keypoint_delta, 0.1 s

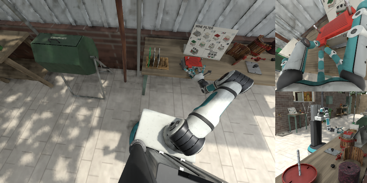R 566 755 617, -23 8 97, -3 100 -9, 22, tips 0 -18 146, 110 -36 131, 11 15 146, -11 15 146, -112 -37 129. Base. Camera 825, 0 90 43, 100 0 0

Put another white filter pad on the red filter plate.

R490469498519530504515510499t500506497i499501501m496495497r504494497l504501504 B500500500
